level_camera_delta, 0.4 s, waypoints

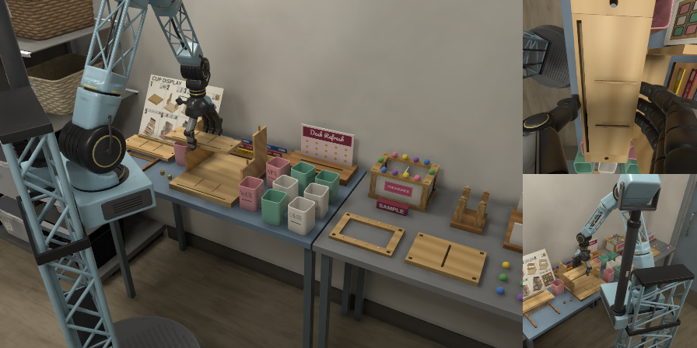R -253 824 1623, 0 100 0, 52 0 86, 88, tips 0 -59 176, 30 53 178, 0 53 178, -30 53 178. Base. Camera 1020, -2 52 85, 100 3 0

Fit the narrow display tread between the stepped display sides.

R554522504500499500486t500529497i500483499m500484499r500483499 B500500500
